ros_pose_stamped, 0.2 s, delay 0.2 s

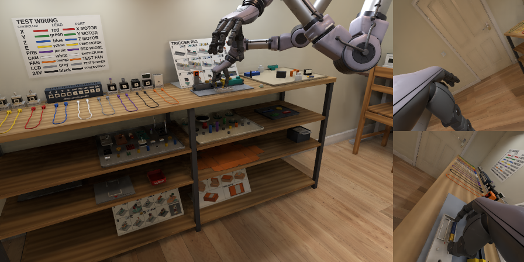R 579 -319 886, 2 0 -100, 93 38 2, 29, tips 15 16 124, 23 77 126, 5 44 66, -12 42 59, -27 38 54. L 472 334 1140, 12 23 -97, -62 -74 -25, 96, tips 15 12 123, 26 -105 124, 5 -106 125, -16 -106 122, -40 -102 103. Base. Camera 397 1125 1236, 21 -90 -39, -98 -20 -5
right_pose: {position: {x: 0.5792, y: -0.3190, z: 0.8859}, orientation: {x: 0.558, y: 0.829, z: 0.006, w: 0.006}}
right_gripper: {position: 0.0291}
right_thumb: {thumb_x: 0.0147, thumb_y: 0.0160, thumb_z: 0.1244}
right_index: {index_x: 0.0232, index_y: 0.0766, index_z: 0.1255}
right_middle: {middle_x: 0.0050, middle_y: 0.0436, middle_z: 0.0663}
right_ring: {ring_x: -0.0116, ring_y: 0.0420, ring_z: 0.0585}
right_little: {little_x: -0.0273, little_y: 0.0385, little_z: 0.0539}
left_pose: {position: {x: 0.4722, y: 0.3340, z: 1.1405}, orientation: {x: -0.933, y: 0.336, z: -0.017, w: 0.128}}
left_gripper: {position: 0.0960}
left_thumb: {thumb_x: 0.0150, thumb_y: 0.0120, thumb_z: 0.1231}
left_index: {index_x: 0.0259, index_y: -0.1054, index_z: 0.1244}
left_middle: {middle_x: 0.0050, middle_y: -0.1062, middle_z: 0.1253}
left_ring: {ring_x: -0.0161, ring_y: -0.1063, ring_z: 0.1217}
left_little: {little_x: -0.0397, little_y: -0.1020, little_z: 0.1032}
base: {forward: 0.0000, left: 0.0000, turn_left: 0.000}

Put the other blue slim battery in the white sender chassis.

right_pose: {position: {x: 0.5802, y: -0.3191, z: 0.9004}, orientation: {x: 0.559, y: 0.829, z: 0.006, w: 0.006}}
right_gripper: {position: 0.0305}
right_thumb: {thumb_x: 0.0148, thumb_y: 0.0158, thumb_z: 0.1244}
right_index: {index_x: 0.0234, index_y: 0.0780, index_z: 0.1256}
right_middle: {middle_x: 0.0050, middle_y: 0.0436, middle_z: 0.0703}
right_ring: {ring_x: -0.0116, ring_y: 0.0410, ring_z: 0.0625}
right_little: {little_x: -0.0273, little_y: 0.0375, little_z: 0.0569}
left_pose: {position: {x: 0.4724, y: 0.3341, z: 1.1406}, orientation: {x: -0.933, y: 0.336, z: -0.017, w: 0.128}}
base: {forward: 0.0000, left: -0.0001, turn_left: 0.000}
